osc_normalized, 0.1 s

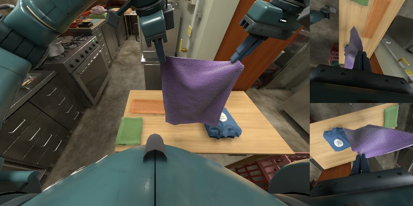R 426 -257 1279, 16 16 -97, 0 99 16, 4. L 427 -21 1281, 19 -25 -95, 98 5 19, 2. Base. Head 0 49. Camera 107 0 1428, 66 0 -75, 0 -100 0

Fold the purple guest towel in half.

[0.049, 0.045, -0.039, -0.016, 0.004, 0.001, 0.90, 0.049, 0.041, -0.040, 0.000, -0.014, -0.002, 0.98, 0.000, 0.000, 0.000, 0.000, 0.000]
